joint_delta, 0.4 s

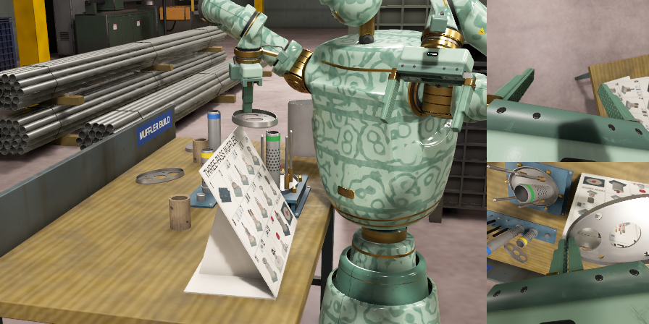R joints 144 32 -107 119 -89 110 -114, 372 -140 312, -8 -16 -98, 39 90 -18, 4. L joints 105 83 -51 118 -146 136 -4, 442 449 388, 50 16 -85, 30 -95 0, 110. Torso joints 249. Base. Camera 1253 1089 602, -55 -79 -28, -81 58 -1

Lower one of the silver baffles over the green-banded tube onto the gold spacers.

R502505502505501499502496 L503500501504499505500500 B483497465
